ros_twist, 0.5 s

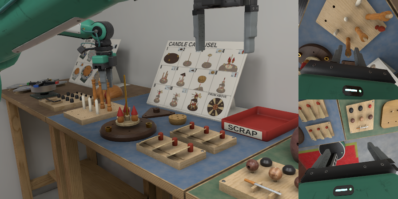R 498 -456 303, 0 0 -100, 0 -100 0, 110. L 604 192 123, 0 0 -100, 87 50 0, 34. Base. Camera -12 -865 362, 59 77 -24, 78 -62 -6

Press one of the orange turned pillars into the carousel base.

right_twist: {linear: {x: 0.000, y: 0.000, z: 0.000}, angular: {x: 0.00, y: 0.00, z: 0.00}}
right_gripper: {position: 0.110}
left_twist: {linear: {x: 0.000, y: 0.000, z: 0.000}, angular: {x: -0.01, y: 0.02, z: 0.00}}
left_gripper: {position: 0.000}
cmd_vel: {linear: {x: 0.000, y: 0.000}, angular: {z: 0.000}}
